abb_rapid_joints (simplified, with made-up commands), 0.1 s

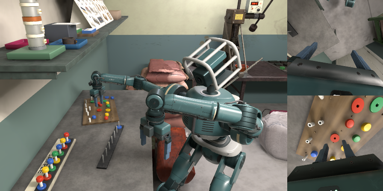R joints 85 99 -73 60 -95 101 37, 238 -738 72, -1 1 -100, -97 -24 1, 45. L joints 124 12 -102 68 -58 98 -125, 492 43 232, 0 0 -100, 0 100 0, 110. Torso joints 245. Base. Camera 1004 509 752, -64 -66 -40, -72 70 0
T_ROB_R: MoveAbsJ [85.0,98.6,-73.4,59.8,-95.3,101.3,36.8], v10, fine, tool0;
T_ROB_R: g_MoveTo 44.6;
T_ROB_L: MoveAbsJ [123.6,12.0,-102.2,68.1,-57.9,98.2,-125.2], v10, fine, tool0;
T_ROB_L: g_MoveTo 110.0;
Set_torso [244.8];
Set_base [0.0,0.0,0.0];

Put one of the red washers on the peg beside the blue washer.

T_ROB_R: MoveAbsJ [84.3,98.4,-74.3,59.3,-94.9,99.6,36.7], v80, fine, tool0;
